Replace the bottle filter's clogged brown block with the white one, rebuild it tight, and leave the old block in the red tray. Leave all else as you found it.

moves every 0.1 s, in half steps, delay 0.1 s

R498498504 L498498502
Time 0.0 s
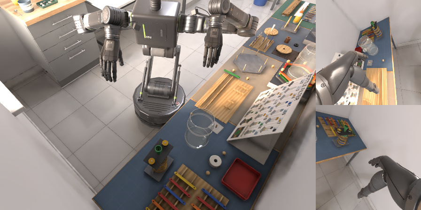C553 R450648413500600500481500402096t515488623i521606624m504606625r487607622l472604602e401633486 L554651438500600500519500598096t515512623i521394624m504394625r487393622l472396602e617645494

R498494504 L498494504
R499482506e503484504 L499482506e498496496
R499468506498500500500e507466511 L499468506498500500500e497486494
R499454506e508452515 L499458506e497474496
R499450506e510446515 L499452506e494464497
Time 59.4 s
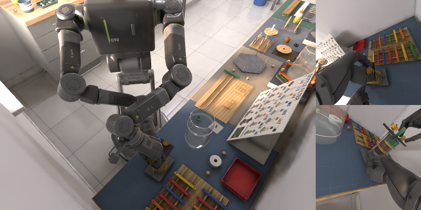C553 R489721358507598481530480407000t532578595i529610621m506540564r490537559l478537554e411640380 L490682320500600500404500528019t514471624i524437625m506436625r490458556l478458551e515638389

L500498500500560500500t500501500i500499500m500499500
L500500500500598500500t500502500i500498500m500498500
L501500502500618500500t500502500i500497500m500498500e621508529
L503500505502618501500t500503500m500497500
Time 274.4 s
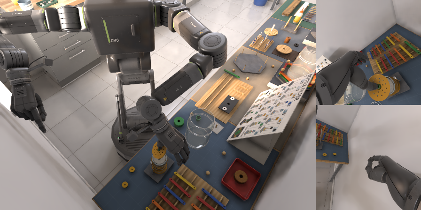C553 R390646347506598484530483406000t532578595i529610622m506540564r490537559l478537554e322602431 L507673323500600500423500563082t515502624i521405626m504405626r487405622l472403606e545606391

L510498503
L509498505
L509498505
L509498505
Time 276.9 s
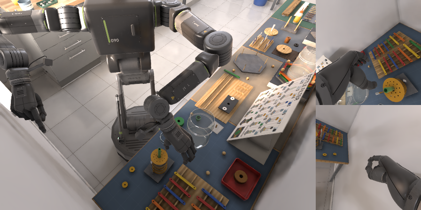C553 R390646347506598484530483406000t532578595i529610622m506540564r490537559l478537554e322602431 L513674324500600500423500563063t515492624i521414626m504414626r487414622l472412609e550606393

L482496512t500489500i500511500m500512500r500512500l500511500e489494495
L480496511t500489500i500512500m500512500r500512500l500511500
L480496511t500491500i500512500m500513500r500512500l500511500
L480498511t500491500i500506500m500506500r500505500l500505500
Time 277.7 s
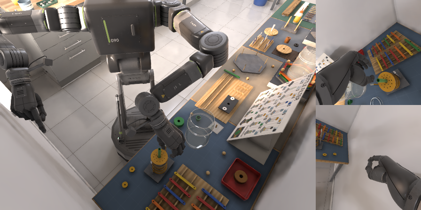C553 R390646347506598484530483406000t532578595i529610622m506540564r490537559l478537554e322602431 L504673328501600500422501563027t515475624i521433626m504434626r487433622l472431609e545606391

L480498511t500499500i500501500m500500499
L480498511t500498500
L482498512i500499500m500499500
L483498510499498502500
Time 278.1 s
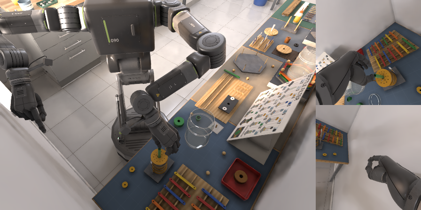C553 R390646347506598484530483406000t532578595i529610622m506540564r490537559l478537554e322602431 L500673330501600500422501563024t515473624i521434626m504434625r487433622l472431609e543606390

L483502510
L485506508
L490510506
L497512503
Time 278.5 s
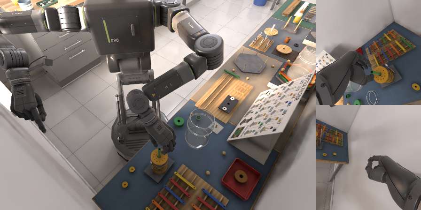C553 R390646347506598484530483406000t532578595i529610622m506540564r490537559l478537554e322602431 L497675331500600500422500562024t515473624i521434625m504434625r487433622l472431609e541607389

L501516502
L503516503e496502499
L501516502
L501512502
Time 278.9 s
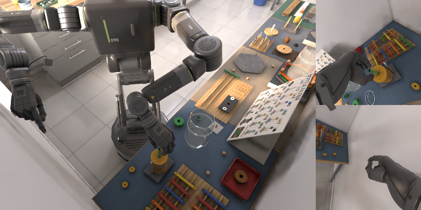C553 R390646347506598484530483406000t532578595i529610622m506540564r490537559l478537554e322601431 L497678331500600500422500562024t515473624i521434625m504434625r487433622l472431609e541608389

L501510502
hold
hold
hold
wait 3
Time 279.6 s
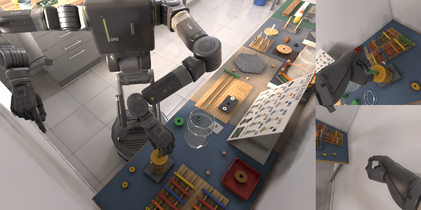C553 R390646347506598484530483406000t532578595i529610622m506540564r490537559l478537554e322601431 L497679331500600500422500562024t515473624i521434625m504434625r487433622l472431609e541609389

Lt500495500i500504500m500504500r500505500l500506500
L501498502500502500500
L501498502500500500500i500504500m500504500r500505500l501506500
Lt500496500i500504500m500504500r500505500l501506500
Lt500496500i500504500m500504500r500505500l500506500
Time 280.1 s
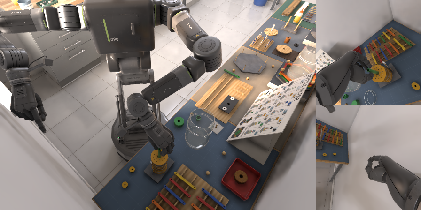C553 R390646347506598484530483406000t532578595i529610622m506540564r490537559l478537554e322601431 L497679331500600500422500562014t515467624i521438625m504438625r487439622l473439609e541609389

L501498502500502500500t500496500i500504500m500504500r500505500l500506500
L501498502500500500500t500496500i500505500m500504500r500505500l500506500
Lt500495500i500505500m500504500r500505500
Lt500501500i500499500m500504500r500505500
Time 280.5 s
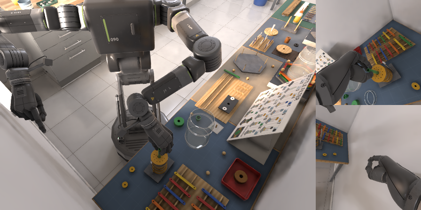C553 R390646347506598484530483406000t532578595i529610622m506540564r490537559l478537554e322601431 L497679331500600500422500562007t515464625i521442626m504443625r487445622l472446610e540609389

L501500502500502500500i500499499m500505500r500504500
L501500502500500500500t500497499i500503499m500499500l500501500
Lt500491498i500506499m500499500
Lt500492498m500499499
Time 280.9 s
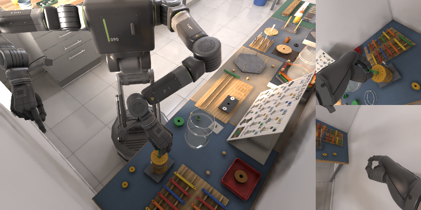C553 R390646347506598484530483406000t532578595i529610622m506540564r490537559l478537554e322601431 L497679331500600500422500562006t515464625i521442626m504444625r487449622l472447610e540609389

L502498501500502500500m500502499
L502498499t501495499
L501498496500500500500
L499498496
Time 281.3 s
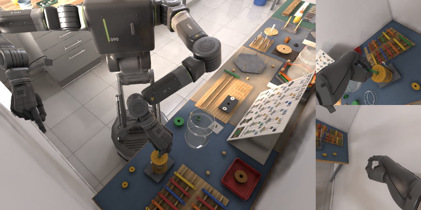C553 R390646347506598484530483406000t532578595i529610622m506540564r490537559l478537554e322601431 L497679330500600500422500563005t515464625i522443626m504445625r487449622l472448609e540609389

L499498496
L500498494
L500498494
hold
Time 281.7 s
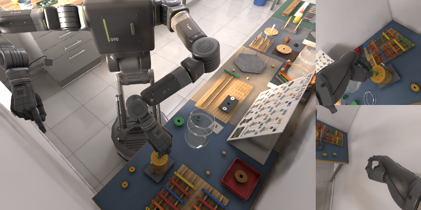C553 R390646347506598484530483406000t532578595i529610622m506540564r490537559l478537554e322601431 L496679329500600500422500562004t515463625i522443626m504445625r487449622l472448609e539609389

hold
L501496502
L501494502
L501492502
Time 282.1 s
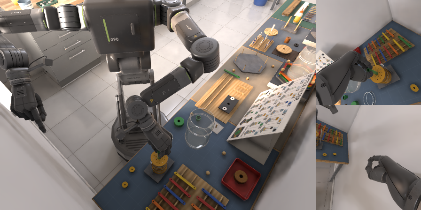C553 R390646347506598484530483406000t532578595i529610622m506540564r490537559l478537554e322601431 L496679329500600500422500562004t515463625i522443626m504445625r487449622l472448609e539609388

L501492502
hold
hold
Lt502495498m501500500
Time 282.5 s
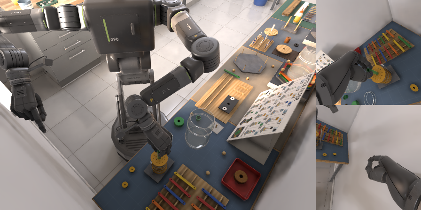C553 R390646347506598484530483406000t532578595i529610622m506540564r490537559l478537554e322601431 L496678329500600500422500562004t515463625i522443626m504445625r487449622l472448609e539609389

hold
hold
hold
hold
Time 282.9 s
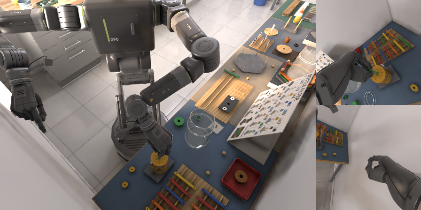C553 R390646347506598484530483406000t532578595i529610622m506540564r490537559l478537554e322601431 L496678329500600500422500562004t516463624i522443626m505445625r487449622l472448609e539609389

Lt501486496i499510497m499503499
Lt503472488i498517493m500506497
Lt504465483i498521490m500509496
L501496502t504467483i498522489
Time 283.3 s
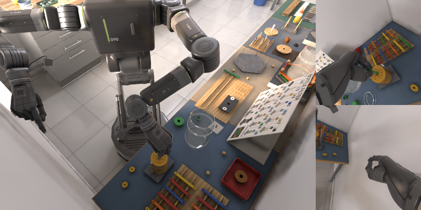C553 R390646347506598484530483406000t532578595i529610622m506540564r490537559l478537554e322601431 L496678329500600500422500562001t516460624i521443626m504445625r487449622l472448609e539609389

L501496502500510500500i499523489r500501500
L501494504500520500500t503468483i499525488m501509495
L501492504500530500500t502468483
L501492504499534502500
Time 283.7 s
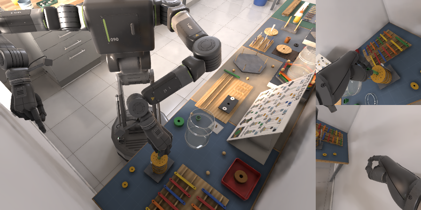C553 R390646347506598484530483406000t532578595i529610622m506540564r490537559l478537554e322601431 L496678329501600500430500571000t517459624i523443626m504446624r487450622l472448609e542608390

L501498504499526502500
L501506504500514500500t504469483i496526487
L499512502t505468482e498500499
L499514502i496527486m500508496
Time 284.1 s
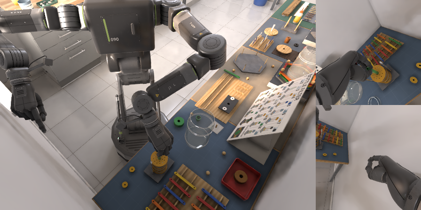C553 R390646347506598484530483406000t532578595i529610622m506540564r490537559l478537554e322601431 L496679329501600500439500579000t515457623i522442626m504447624r487450622l472448609e544608391

L501514502t506467481
L503516503
L505518504
L503522505t506466479i497524489
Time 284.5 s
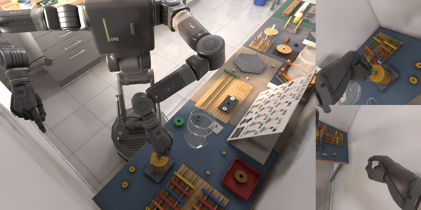C553 R390646347506598484530483406000t532578595i529610622m506540564r490537559l478537554e322601431 L495680329501600499439501579000t515451621i522448624m503447624r487450622l472448609e544609391

Lt505472482m502509496l500501500
L504508501t507476484
hold
hold
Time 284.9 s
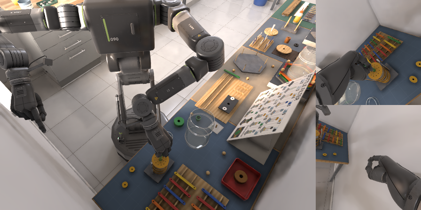C553 R390646347506598484530483406000t532578595i529610622m506540564r490537559l478537554e322601431 L495682329501600499439501579000t514447619i522452623m504447624r487450622l472449609e544610390

Lt506476485
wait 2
Lt498516504l500493500
Lt497525505l497485503
Lt498525504i497514492l497485503
Lt497526503i498509495m501505497l499484501
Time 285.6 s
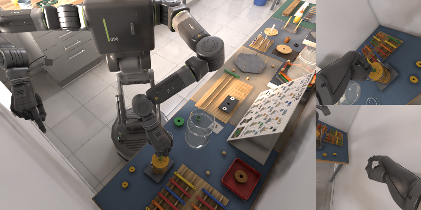C553 R390646347506598484530483406000t532578595i529610622m506540564r490537559l478537554e322601431 L496682329501600500439501579000t512456620i521457621m504450623r487450622l471438611e544610390

Lt499520503i499503498l500484499
Li500495503m500502499l501484498
Li501493504m500502499l502484497
Lm500504498l503488497
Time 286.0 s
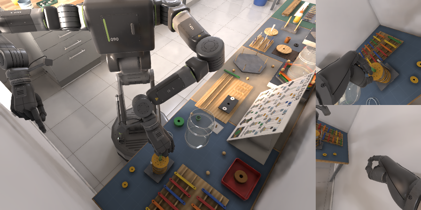C553 R390646347506598484530483406000t532578595i529610622m506540564r490537559l478537554e322601431 L496683329501600500439501579006t509479624i520464617m504452622r487450622l470419611e544610390

Lm501505497
Ll501496499
Ll500497499
Li500496502m500504498l500497499
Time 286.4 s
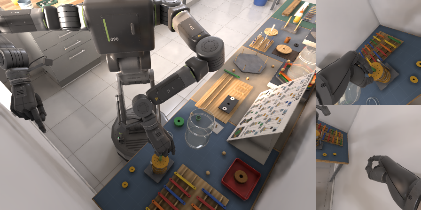C553 R390646347506598484530483406000t532578595i529610622m506540564r490537559l478537554e322601431 L496683329501600500439501579007t510479624i520461619m505453621r487450622l473409608e544610390

Ll500497499
hold
L501496502
L501494504
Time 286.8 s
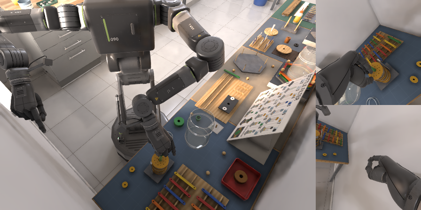C553 R390646347506598484530483406000t532578595i529610622m506540564r490537559l478537554e322601431 L496683329501600500439501579007t510480624i520460619m504454620r487450622l472405607e544610390

L498494506499500502500m501504498
L498492508
L498492508
L497494510
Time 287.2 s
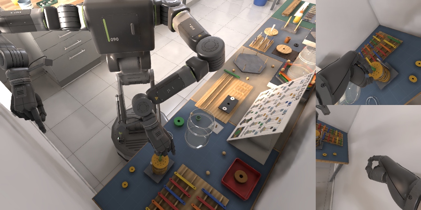C553 R390646347506598484530483406000t532578595i529610622m506540564r490537559l478537554e322601431 L495682330500600500439500579007t510480624i520459620m505456619r487450622l472405607e544610391

L497496510i501500500m499500500
L497496510i499509495m499498501
L498494508i499509495
L497494510
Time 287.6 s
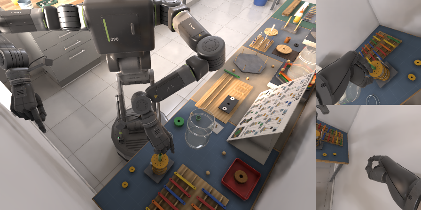C553 R390646347506598484530483406000t532578595i529610622m506540564r490537559l478537554e322601431 L494681331500600500439500579005t510480624i520462618m504457619r487450622l472405607e544609391

L497494510
L498496508
hold
hold
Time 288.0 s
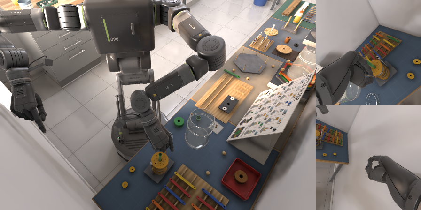C553 R390646347506598484530483406000t532578595i529610622m506540564r490537559l478537554e322601431 L493681333500600500439500579003t510480624i519466616m504456620r487450622l472405607e544609391

hold
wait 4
L501492502500494500500
L501484502500488500500
L501478502500484500500
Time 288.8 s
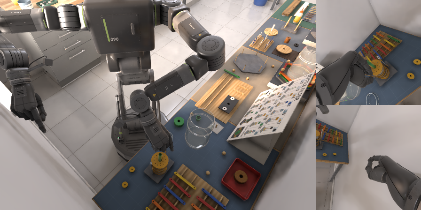C553 R390646347506598484530483406000t532578595i529610622m506540564r490537559l478537554e322601431 L493680333500600500436500577003t510480624i519466616m504456620r487450622l472405607e543609390

L501476502500482500500e485486494
L501474502500480500500
L503474503500480500500
L501478502500482500500
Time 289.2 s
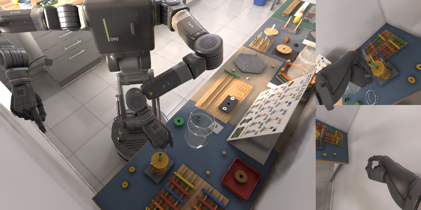C553 R390646347506598484530483406000t532578595i529610622m506540564r490537559l478537554e322601431 L493675333500600500427500568003t510480624i519466616m504456620r487450622l472405607e541606389

L502482501500484500500
L501488502
hold
hold
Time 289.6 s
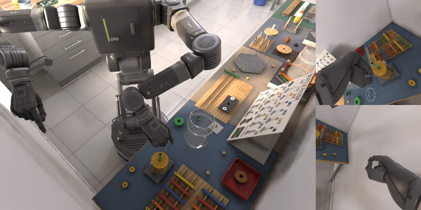C553 R390646347506598484530483406000t532578595i529610622m506540564r490537559l478537554e322601431 L493673333500600500422500562003t510480624i519466616m504456620r487450622l472405607e540606389

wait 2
L502498501t505493500i502469509m500481505r500486500l500523503
Ll500522503
Li501472507m500481504
L501498502500498500500i500489502m500491502r500493500l500508499
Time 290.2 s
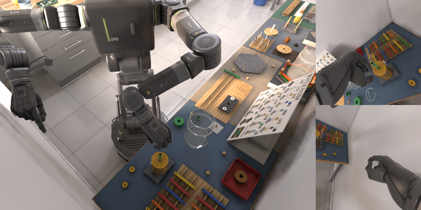C553 R390646347506598484530483406000t532578595i529610622m506540564r490537559l478537554e322600431 L493673333500600500422500563021t514474624i521437624m504438624r487437622l472427610e539606389

L505498497r500496500
L508500492500500500500
L512500487
L512500487
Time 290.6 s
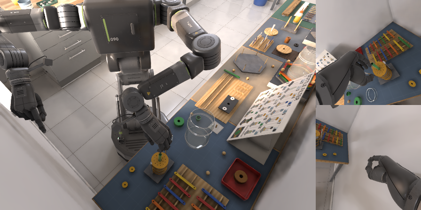C553 R390646347506598484530483406000t532578595i529610622m506540564r490537559l478537554e322601431 L494673331500600500422500562024t515473624i521434625m504434625r487434622l472431609e539606389

L512500487
L512500487
L512500487
L510500486
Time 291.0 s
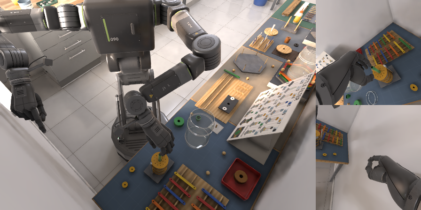C553 R390646347506598484530483406000t532578595i529610622m506540564r490537559l478537554e322601431 L496673328500600500422500562024t515473624i521434625m504434625r487433622l472431609e539607389

L509504490
L506508493
L505512497
L504514501
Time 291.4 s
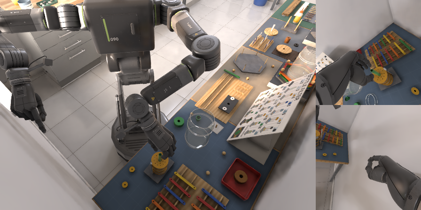C553 R390646347506598484530483406000t532578595i529610622m506540564r490537559l478537554e322601431 L497675326500600500422500562024t515473624i521434625m504434625r487433622l472431609e539608389

L501514502
L501514502
L501514502e496502499
L503512503
